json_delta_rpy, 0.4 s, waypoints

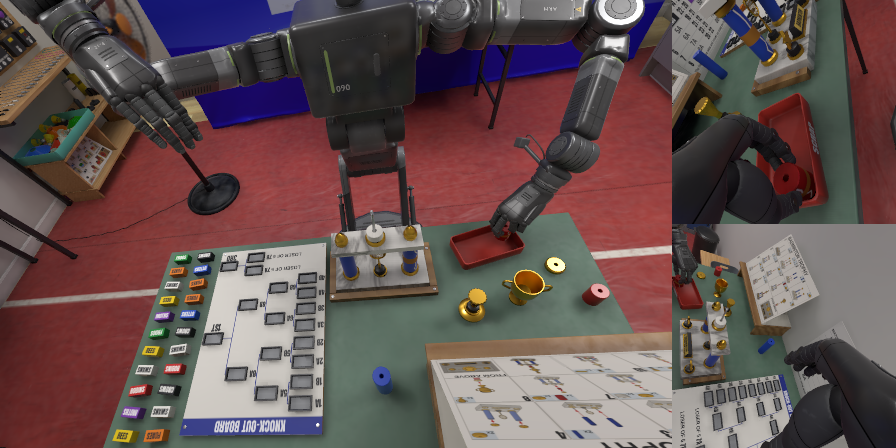R 399 -293 1370, 0 0 -100, 64 77 0, 96, tips 15 -12 123, 21 106 124, 4 106 125, -13 107 122, -28 104 102. L 355 332 914, 0 0 -100, -50 86 0, 26, tips 14 -25 124, 24 -65 125, 6 -67 125, -10 -42 56, -22 -42 51. Base. Camera 828 28 1641, -59 -15 -80, -1 98 -18

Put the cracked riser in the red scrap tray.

{"right": {"position": {"x": 0.3, "y": -0.7, "z": -0.2}, "rotation": {"roll": 0.1, "pitch": 0.0, "yaw": 0.0}}, "left": {"position": {"x": -0.4, "y": -0.9, "z": -3.7}, "rotation": {"roll": 0.0, "pitch": -0.1, "yaw": 0.0}, "grip": 0.13, "thumb": {"thumb_x": 3.9, "thumb_y": -30.0, "thumb_z": -10.0}, "index": {"index_x": -2.3, "index_y": 14.8, "index_z": -5.0}, "middle": {"middle_x": -0.2, "middle_y": 14.5, "middle_z": -5.9}, "ring": {"ring_x": -0.1, "ring_y": -0.2, "ring_z": -0.1}, "little": {"little_x": 0.3, "little_y": 0.0, "little_z": -0.1}}, "base": {"forward": 0.1, "left": -0.2, "turn_left": 0.0}}
